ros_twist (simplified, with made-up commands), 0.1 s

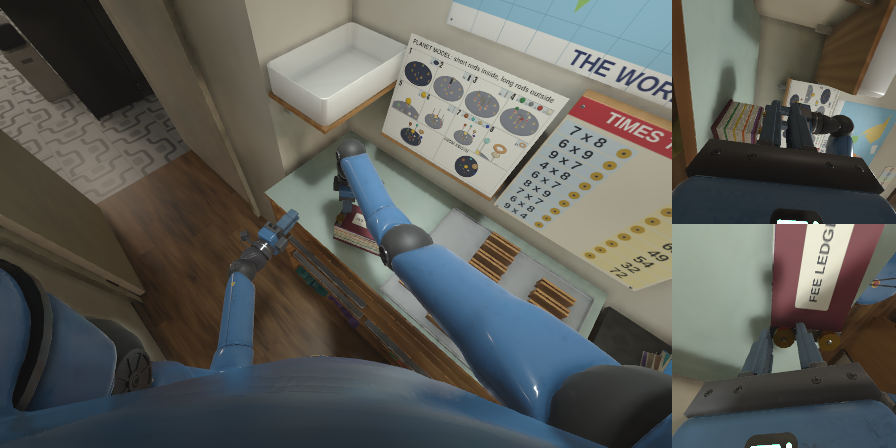R 637 12 114, 0 0 -100, -100 5 0, 35. L 556 178 140, 87 -49 0, 0 1 100, 13. Base. Camera 99 6 857, 52 4 -85, 8 -100 0

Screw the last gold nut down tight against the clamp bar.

right_twist: {linear: {x: 0.004, y: 0.000, z: -0.003}, angular: {x: 0.00, y: 0.00, z: 1.98}}
right_gripper: {position: 0.035}
left_twist: {linear: {x: 0.000, y: 0.000, z: 0.000}, angular: {x: 0.00, y: 0.00, z: 0.00}}
left_gripper: {position: 0.013}
cmd_vel: {linear: {x: 0.000, y: 0.000}, angular: {z: 0.00}}
